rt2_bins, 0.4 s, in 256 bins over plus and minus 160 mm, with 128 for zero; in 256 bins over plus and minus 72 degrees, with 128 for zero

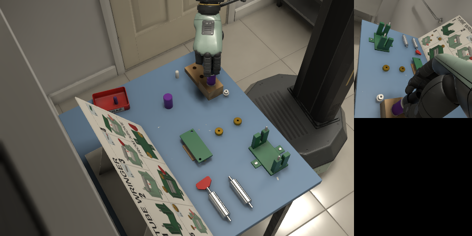R 540 152 128, -1 0 -100, 48 88 0, 19, tips 18 36 148, 31 73 150, 7 75 149, -13 52 67. Base. Camera 901 868 1036, -17 -53 -83, -93 37 -4

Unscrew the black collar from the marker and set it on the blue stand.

0 128 127 128 128 128 75 246 128 128 128 128 128 128 128 128 128 128 128 128 128 128 128
